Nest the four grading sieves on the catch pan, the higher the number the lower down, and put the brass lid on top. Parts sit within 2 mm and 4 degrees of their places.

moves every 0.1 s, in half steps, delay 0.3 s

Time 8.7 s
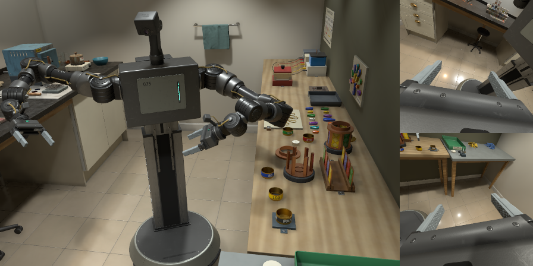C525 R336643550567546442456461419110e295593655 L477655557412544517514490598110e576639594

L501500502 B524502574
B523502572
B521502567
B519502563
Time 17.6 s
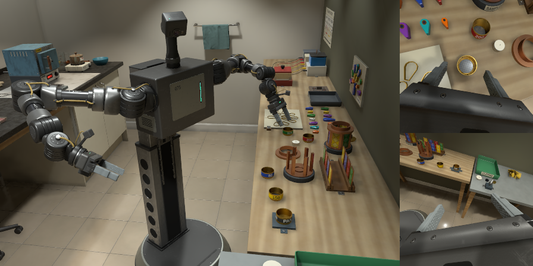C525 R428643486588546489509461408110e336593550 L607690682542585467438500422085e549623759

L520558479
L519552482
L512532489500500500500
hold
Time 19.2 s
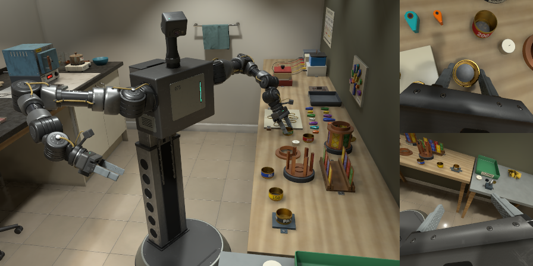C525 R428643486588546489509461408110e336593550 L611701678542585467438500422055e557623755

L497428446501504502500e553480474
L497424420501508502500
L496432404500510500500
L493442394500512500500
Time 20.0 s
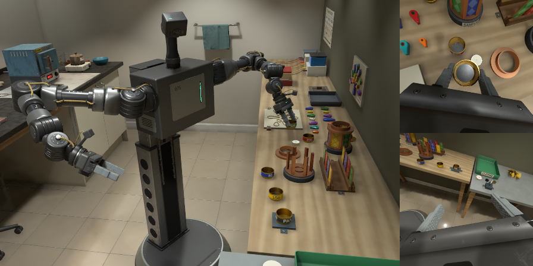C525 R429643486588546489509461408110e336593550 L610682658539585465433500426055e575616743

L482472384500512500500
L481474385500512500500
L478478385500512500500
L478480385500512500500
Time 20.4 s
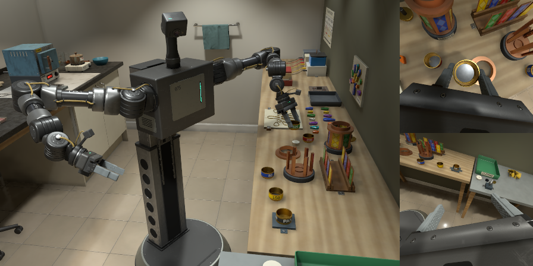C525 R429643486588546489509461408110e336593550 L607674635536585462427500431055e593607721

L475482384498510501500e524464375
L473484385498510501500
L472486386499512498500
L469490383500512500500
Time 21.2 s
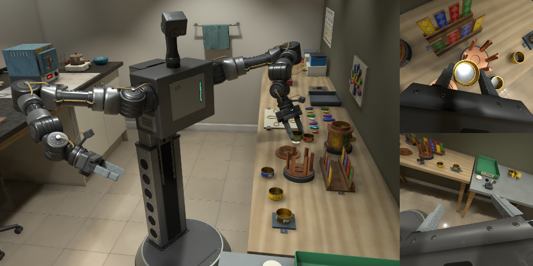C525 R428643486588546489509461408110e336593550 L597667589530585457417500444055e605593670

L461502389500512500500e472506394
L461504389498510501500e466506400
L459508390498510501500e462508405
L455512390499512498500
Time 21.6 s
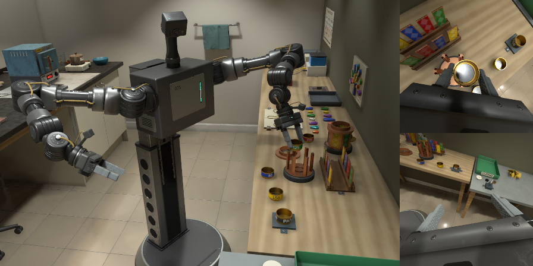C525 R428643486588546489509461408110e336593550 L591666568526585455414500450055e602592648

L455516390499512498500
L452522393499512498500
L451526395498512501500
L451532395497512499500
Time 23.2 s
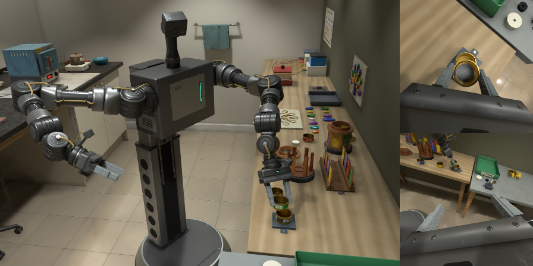C525 R428643486588546489509461408110e336593550 L562689501515585449404500472055e567612594

L504500495
L503500491
L502498489
L502498489
L505500489
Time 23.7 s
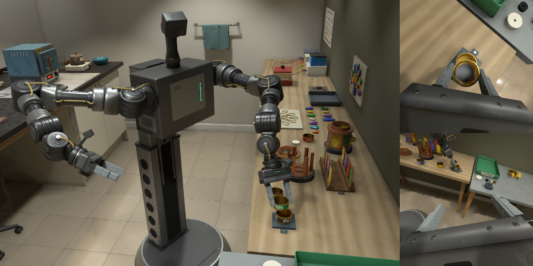C525 R428643486588546489509461408110e336593550 L562690501515585449404500472055e566613594

L506500491
L505500489
L503500491
L502502489
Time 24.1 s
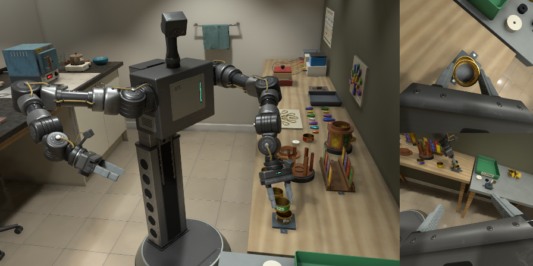C525 R428643486588546489509461408110e336593550 L563689499515585449404500472055e564613592

L503504491
L504506492
L502506496
L502506499
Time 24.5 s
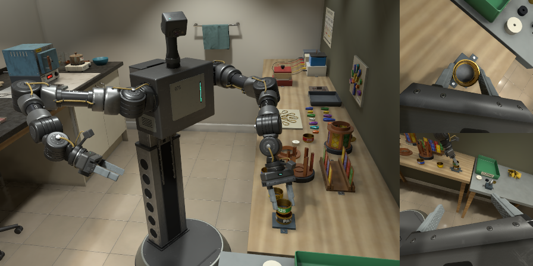C525 R428643486588546489509461408110e336593550 L564690496515585449404500472055e562614591

L500508500
L500508500
L500508500
L501508502
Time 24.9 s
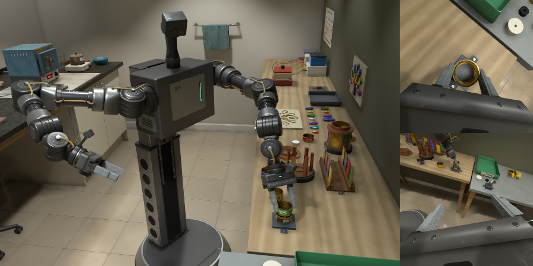C525 R428643486588546489509461408110e336593550 L564691495515585449404500472055e560615590

L501508502
hold
hold
hold
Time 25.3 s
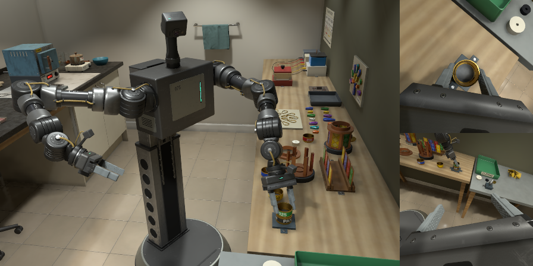C525 R428643486588546489509461408110e336593550 L564693495515585449404500472055e560616590

L500500500500500500500
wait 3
L500500500500500500530
hold
hold
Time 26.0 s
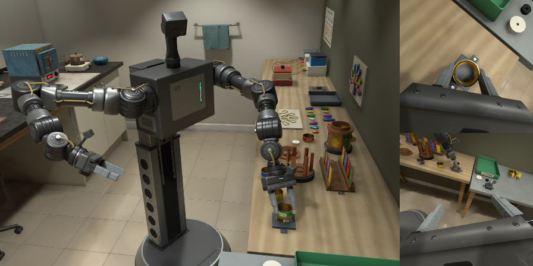C525 R428643486588546489509461408110e336593550 L564693495515585449404500472055e560616590

hold
L501498502
L502484506
L503464515
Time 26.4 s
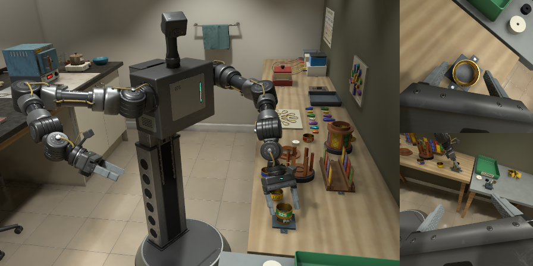C525 R428643486588546489509461408110e336593550 L564693495515585449404500472085e560616590

L509442538
L515432562500498500500
L525432584500492500500
L530444595500488500500
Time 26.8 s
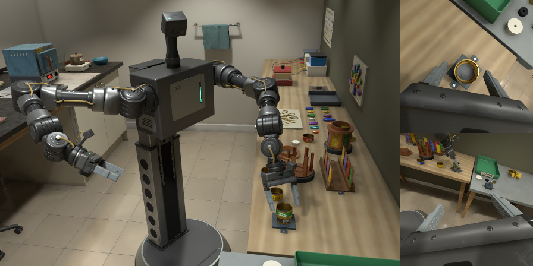C525 R428643485588546489509461408110e336593550 L564688497515585449404500472085e562614591

L536456604500486500500
L538466607500484500500
L539476609502484499500
L541480610502484499500
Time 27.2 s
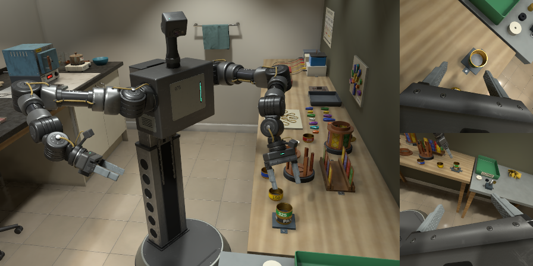C525 R428643486588546489509461408110e336593550 L569676514518584449406500466085e576604602

L541486610500484500500e549474580
L542490612500484500500e547478584
L543492613500484500500
L543496613503484501500
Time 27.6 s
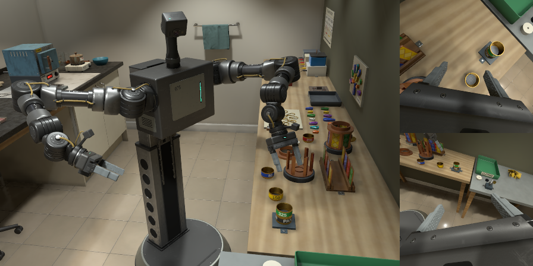C525 R428643486588546489509461408110e336593550 L577671535524584451410501456085e589598618

L543498611501484502500
L543500611500484500500
L544502612500484500500
L543504611502484499500e519486593
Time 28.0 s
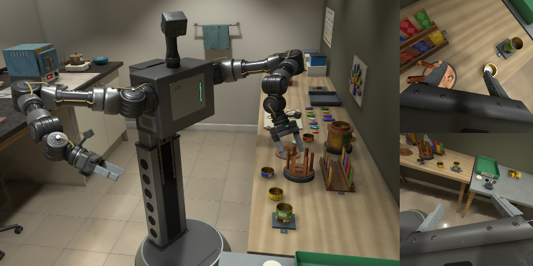C525 R428643486588546489509461408110e336593550 L586669557529584454415500447085e598595635

L544508612502484499500e513476598
L543508611500484500500e509484603
L542510612500484500500
L543512611500484500500
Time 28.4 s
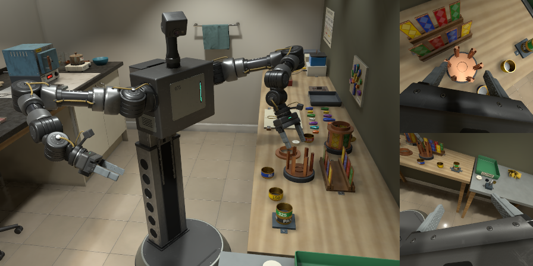C525 R429643486588546489509461408110e336593550 L594669579535583457422500438085e604594654

L544514608500486500500
L544514608500484500500
L542516609501484497500
L544518608501484497500e474532619
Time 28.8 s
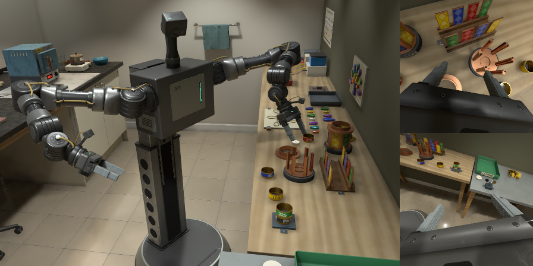C525 R428643486588546489509461408110e336593550 L602671599539583460428500431085e605594676

L544522608500484500500e463534624
L546524607500484500500e455540620
L544528605500484500500
L544530605499484498500
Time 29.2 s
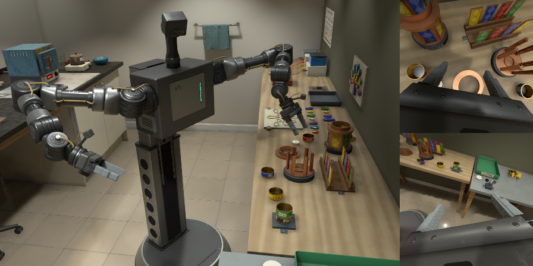C525 R428643486588546489509461408110e336593550 L611674620544583464436501424085e602601700

L543536599499486498500
L542542595499486498500
L535542573499488498500
L525538548500490500500
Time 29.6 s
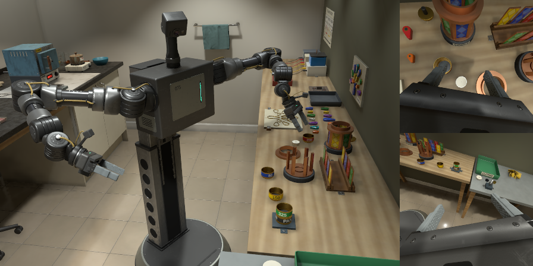C525 R429643486588546489509461408110e336593550 L621681644548582469446500416085e592609723

L513526523
L504512507500498500500
hold
hold
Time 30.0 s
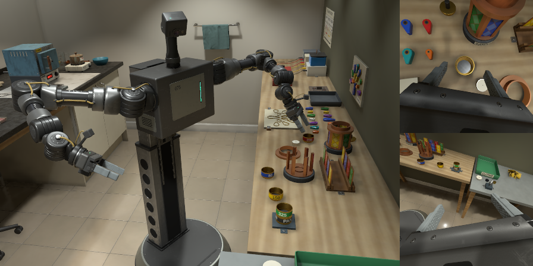C525 R428642486588546489509461409110e336593550 L627689657550582473452500412085e583614735

hold
L510524493
L521546488
L524558486
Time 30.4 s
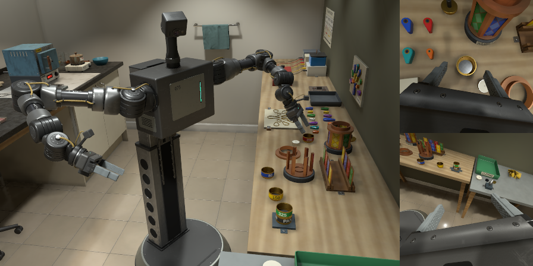C525 R428643486588546489509461408110e336593550 L627689658550582473452500412085e582614736

L523550487
L513532491
hold
hold
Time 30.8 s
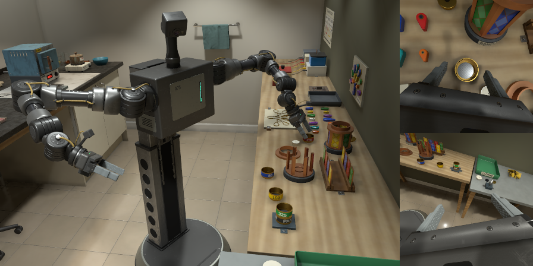C525 R429643486588546489509461408110e336593550 L631698656550582473452500412085e585615733

hold
hold
L500500500500500500461
hold
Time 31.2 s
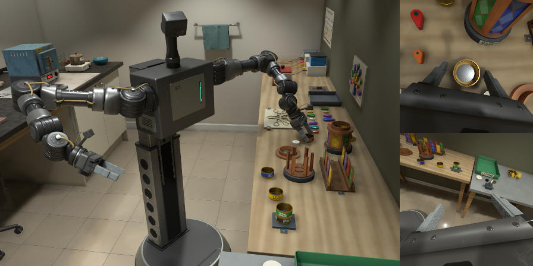C525 R428643486588546489509461408110e336593550 L632701655550582473452500412085e587616730

hold
hold
hold
hold
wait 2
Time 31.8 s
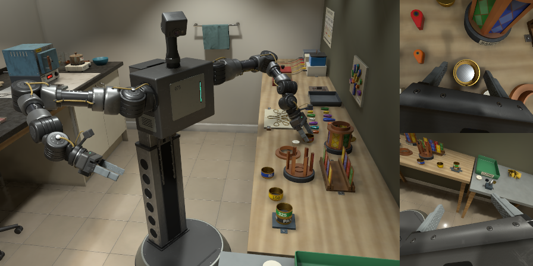C525 R428643486588546489509461408110e336593550 L632701655550582473452500412085e587616730

hold
hold
hold
hold
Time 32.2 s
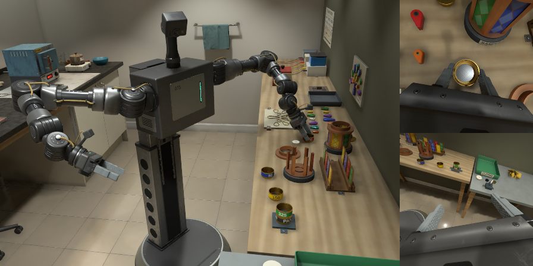C525 R428643486588546489509461408110e336593550 L632701655550582473452500412054e587616730

L499488498
L497466492
L489444473500502500500
L479428447500506500500
L470424424500510500500e537470448
L464432411502512499500e546462428
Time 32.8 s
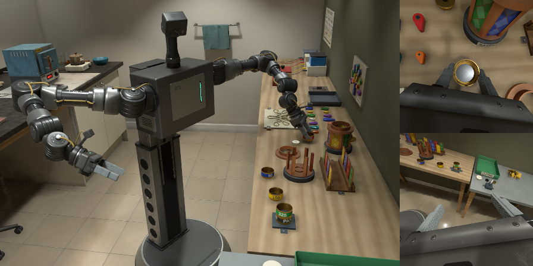C525 R429643486588546489509461408110e336593550 L632697654550582473452500412054e587615731

L461442403502514499500e551462415
L458450398500516500500e549458404
L457458397500516500500
L456462395500516500500
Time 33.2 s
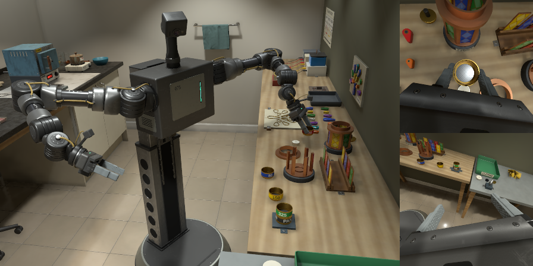C525 R428643486588546489509461408110e336593550 L626683639549582469446500416054e593610722

L454464393500516500500
L453468392501516502500
L455472390500516500500
L455476390498516501500e508464386
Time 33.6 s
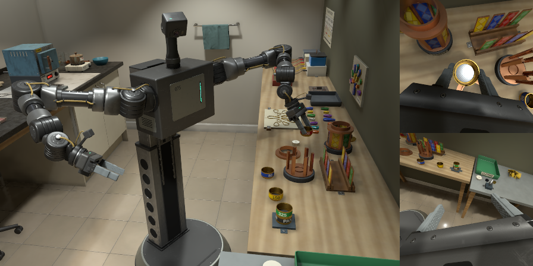C525 R429643486588546489509461409110e336593550 L617674618545582464437501422054e601602702

L455478390498516501500e501468386
L453480392500516500500
L453484392500516500500
L453486392500516500500
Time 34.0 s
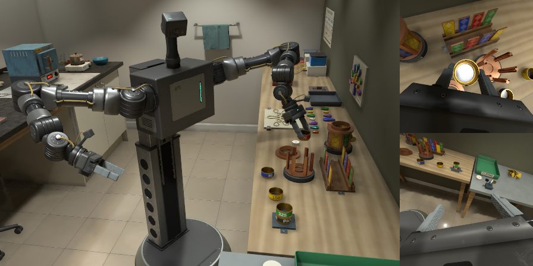C525 R429643486588546489509461408110e336593550 L608669596541582460429500429054e605595679

L453488392498516501500
L452490390497516499500e476490403
L452492390497516499500
L454494389500516500500
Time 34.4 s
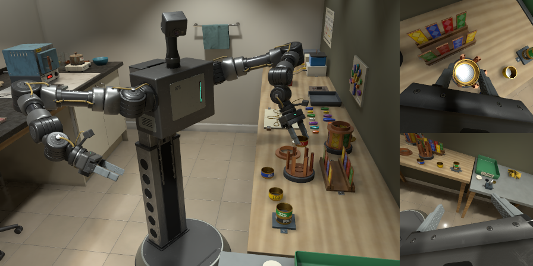C525 R428643486588546489509461408110e336593550 L598666574536582456422501438054e604591657

L452498390500516500500
L453502392500516500500
L453504392499516498500
L453508392498514501500
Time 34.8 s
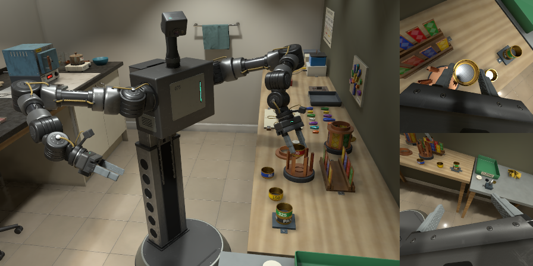C525 R428643486588546489509461408110e336593550 L589664552530582452415500447054e598590638

L453512392497514499500e447514418
L453520392499516498500
L454526393499516498500
L456534395500516500500
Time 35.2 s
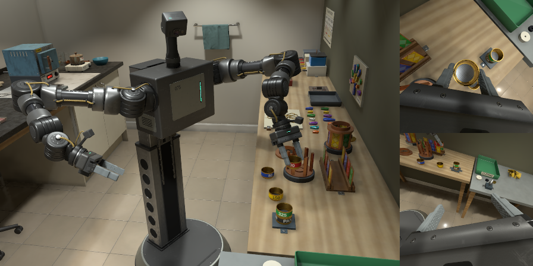C525 R428643486588546489509461408110e336593550 L579666530525582449410500456054e589593620

L460544401498514501500
L465554413497514499500
L473556431497510499500
L481548455499506498500
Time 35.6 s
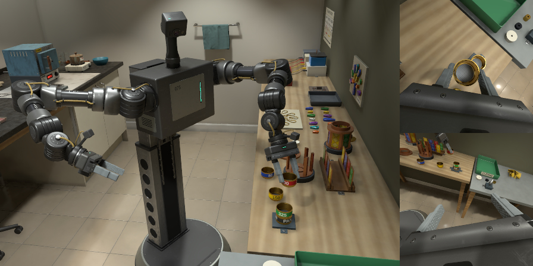C525 R428643486588546489509461408110e336593550 L571670511520582447406500465054e577598604

L492532477
L500516493
hold
hold
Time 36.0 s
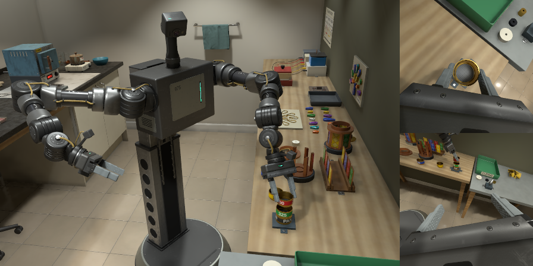C525 R428643485588546489509461408110e336593550 L564682495516582445404500472054e565608593

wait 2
L498504501
L499508503
L499510503
L501508502
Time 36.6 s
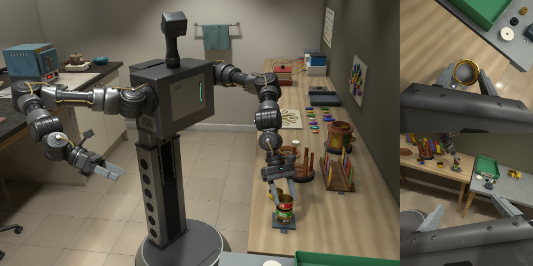C525 R428643486588546489509461408110e336593550 L564683495517582445404501472054e563609592

L500508500
L500508500
L500508500
L500508500
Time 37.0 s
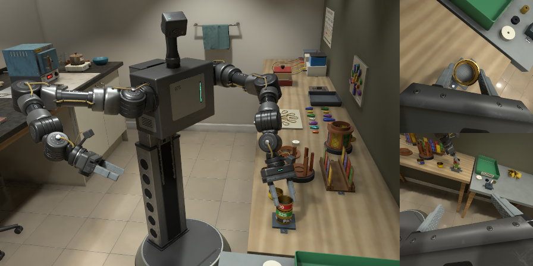C525 R428643486588546489509461408110e336593550 L564685495517582445404500472054e564610592

hold
hold
L501502502500500500531
hold
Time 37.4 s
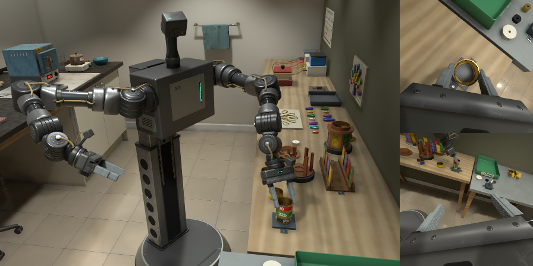C525 R428643486588546489509461408110e336593550 L564686495517582445404501472054e563612592

hold
hold
hold
hold
L499496503
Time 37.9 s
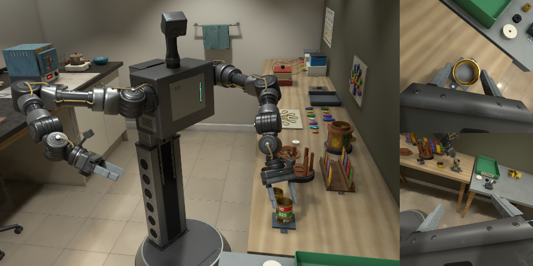C525 R428643486588546489509461408110e336593550 L564687495517582445404500472074e563612592

L499486520
L497476543
L497476574498504501500
L498484600497506499500
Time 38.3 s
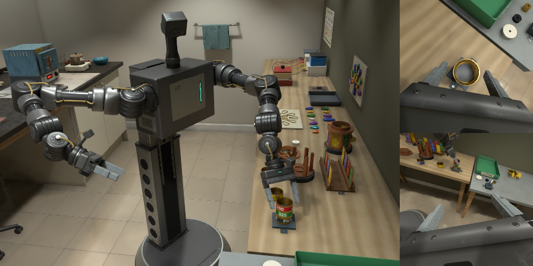C525 R428643486588546489509461408110e336593550 L564686496517582445404501472085e564612592

L499496614497506499500e584480581
L499506616496506501500e576488581
L497518613496508501500e568498580
L497526606497508499500
